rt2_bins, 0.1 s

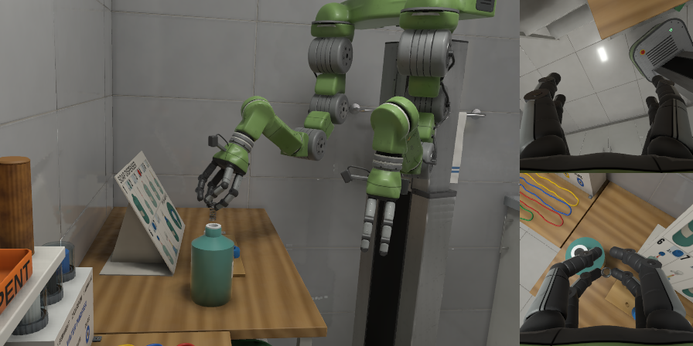R 571 39 1008, 55 15 -82, 26 -96 0, 10, tips 19 -13 146, 18 13 147, -18 14 147, -18 -15 147. L 318 351 986, 8 0 -100, -67 -74 -6, 126, tips 18 74 147, 18 -74 147, -18 -74 147, -18 74 147. Base. Camera 991 1092 1308, -46 -87 -20, -89 46 5

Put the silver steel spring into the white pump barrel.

0 133 141 133 128 128 132 235 128 128 128 128 128 128 128 128 128 128 128 128 128 128 128 128 128 128 0 128 128 128 128 128 128 128 128 128 128 128 128 128 128 128
